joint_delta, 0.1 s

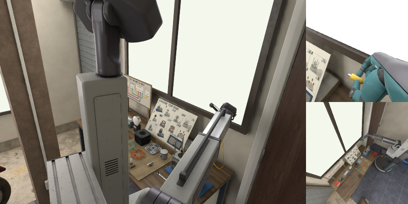R joints -27 96 201 23 -57 9, 711 456 1107, -19 43 -88, 92 38 -1, 0, tips 18 36 103, 19 59 104, 7 32 70, -8 29 64, -17 31 57. Torso joints 706. Base. Camera -192 -295 1729, 47 79 -40, 87 -50 4

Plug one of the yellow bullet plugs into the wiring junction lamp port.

R493544510478467544501t502512493i503487492m500500500r499500499l501500500 B500500500
